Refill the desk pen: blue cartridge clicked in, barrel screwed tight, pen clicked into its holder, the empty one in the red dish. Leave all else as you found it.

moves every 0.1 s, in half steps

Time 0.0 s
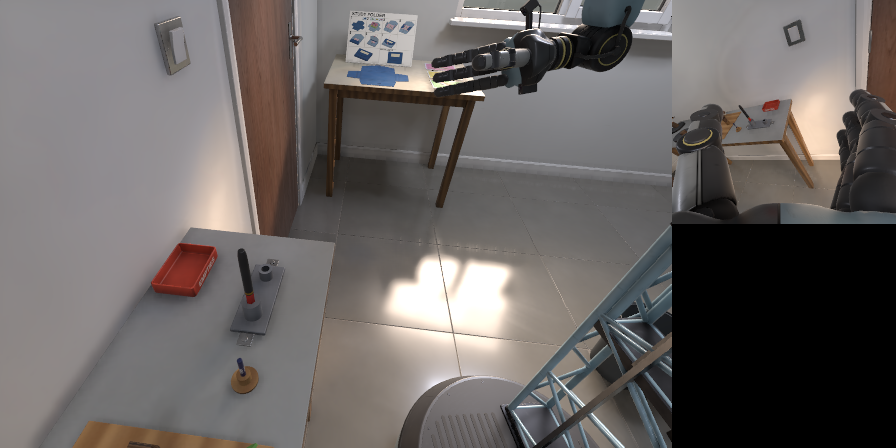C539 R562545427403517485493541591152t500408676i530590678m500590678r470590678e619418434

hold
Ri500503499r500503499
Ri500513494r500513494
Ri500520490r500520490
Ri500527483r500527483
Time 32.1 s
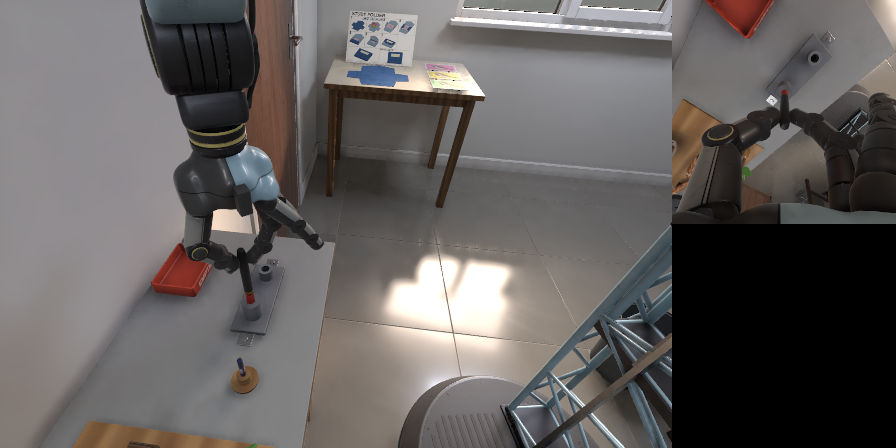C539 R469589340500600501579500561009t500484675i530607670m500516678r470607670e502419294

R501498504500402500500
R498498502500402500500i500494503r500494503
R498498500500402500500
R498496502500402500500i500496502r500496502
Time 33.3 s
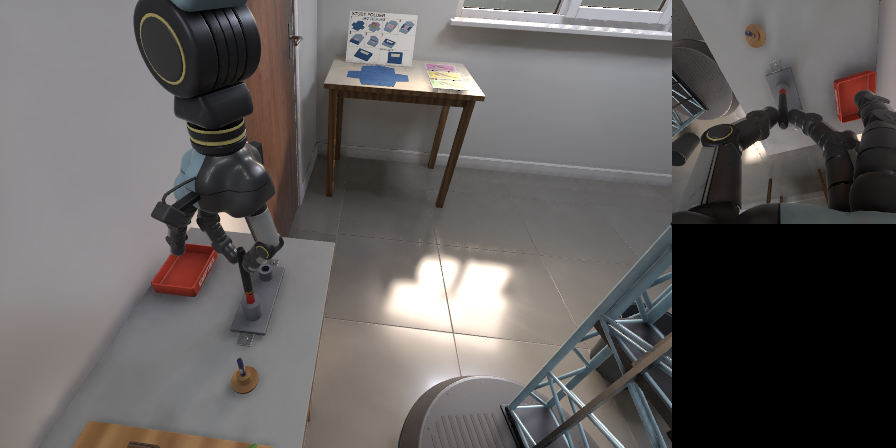C539 R469589340500600500407500537009t500482676i530595676m500514678r470595676e503410325

R498496502500402500500
R499498504500402502500
R499498504500402502500
R498496502500402500500
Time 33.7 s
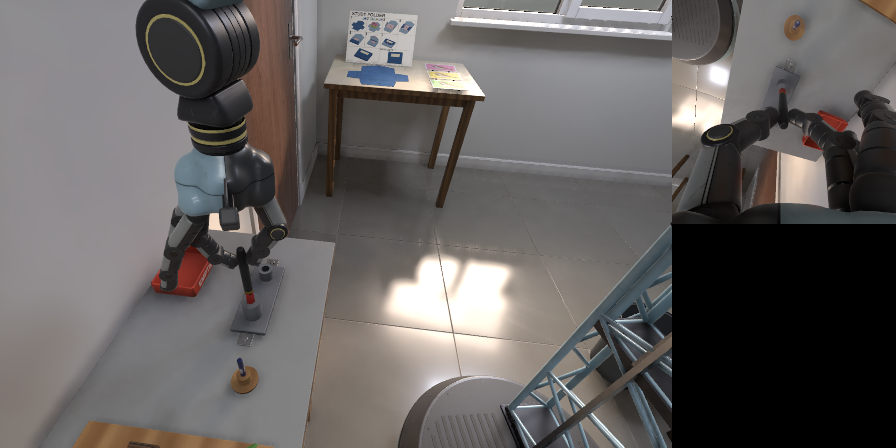C539 R469589340500600500405500469009t500482676i530595676m500514678r470595676e504409333

R498496502502402500500t500511496m500488495
R498498502502402500500
R498496502500402500500
R499496504500404500500
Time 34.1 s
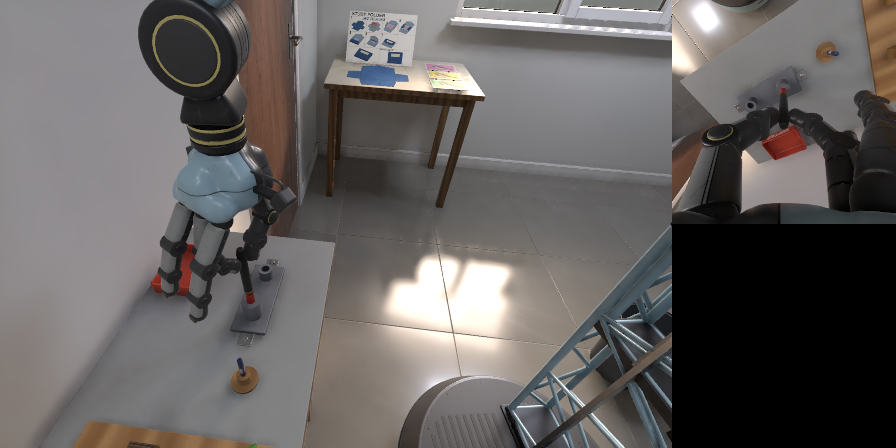C539 R469589340500600500447500415009t500483676i530595676m500515678r470595676e506410340

R499498504500416502500
R498498502500434502500
R498496500500460500500
Re499498496
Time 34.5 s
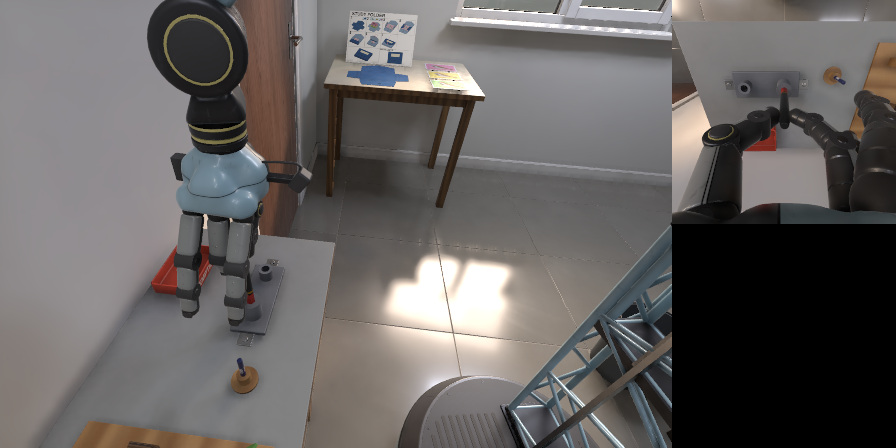C539 R469589340500600499486499401009t500484676i530595676m500516678r470595676e507410345

R498498502
hold
hold
Rt500505498m500492497
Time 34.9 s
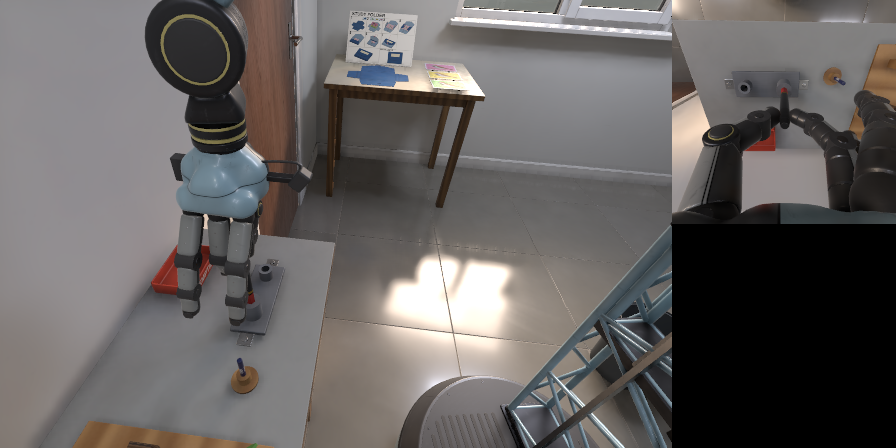C539 R469589340500600499486499401009t500484676i530595676m500516678r470595676e506410344

Rt500501500m500499500
Rt500499500m500501500
R498498502502506500500
R500500502502524500500t500499500
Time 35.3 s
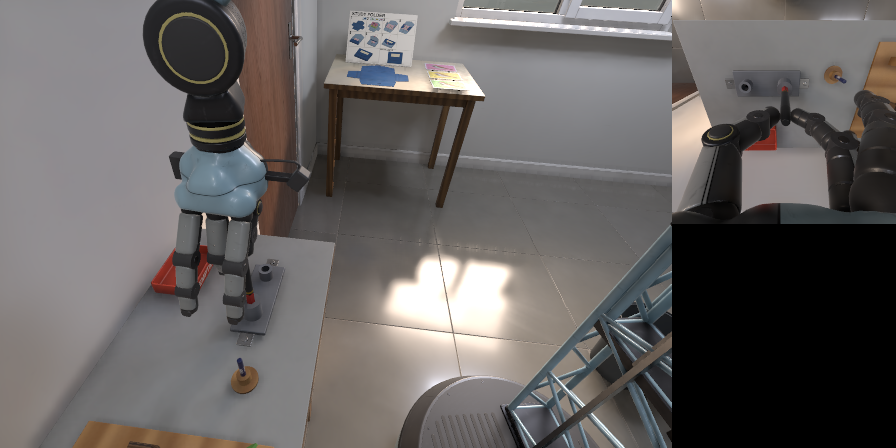C539 R469589341500600500483500401012t500483676i530595676m500518679r470595676e506410344

R502500500500548500500t500498500m500500499
R502500498500572500500t500495500m500504499
R500500500500590500500t500493500i500514492m500506500r500514492
R500500500500598500500i500520489m500504500r500520489
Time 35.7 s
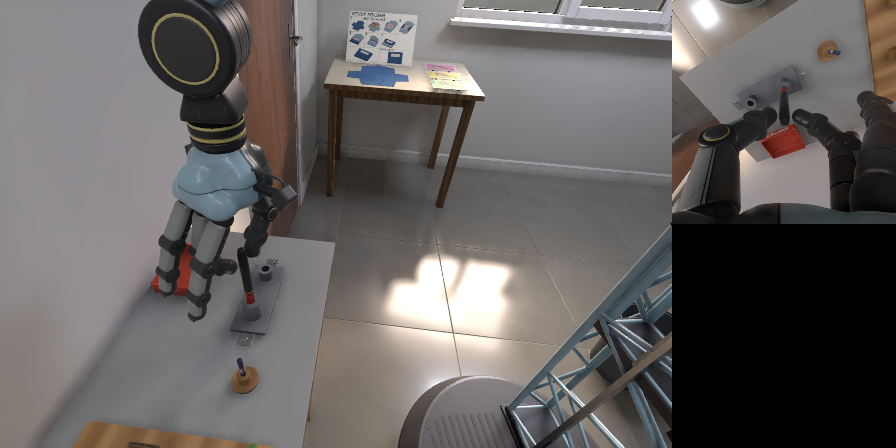C539 R469589341500600500435500424021t500478676i530602673m500522678r470602673e505409338

R500500500498598500500i500520488r500520488
R502500500498598500500i500516489r500516489
R502500500500598498500i500510492r500510492
R500500500500598498500i500507494r500507494
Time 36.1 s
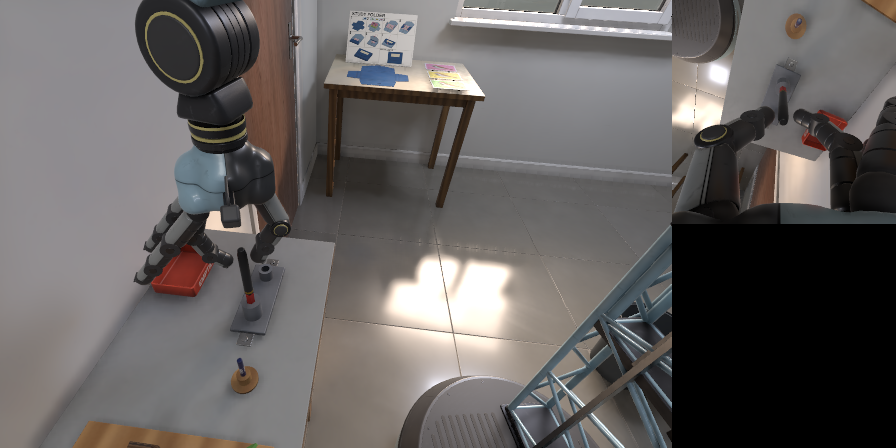C539 R469589341500600500401500484024t500475676i530622660m500522678r470622660e504409332

R500500498500596500500
R500500500500596500500i500503497
R500500502500596500500i500503497
R500500498500598500500
